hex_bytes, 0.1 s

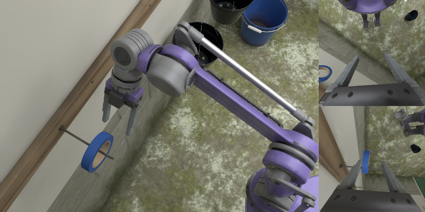R -112 845 300, -22 91 -37, 86 0 -51, 60. L 60 775 -57, 0 100 0, 24 0 -97, 80. Camera 2062, -1 92 38, 100 1 0

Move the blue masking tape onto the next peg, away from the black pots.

8028E57C380080080040F800800800800800800000
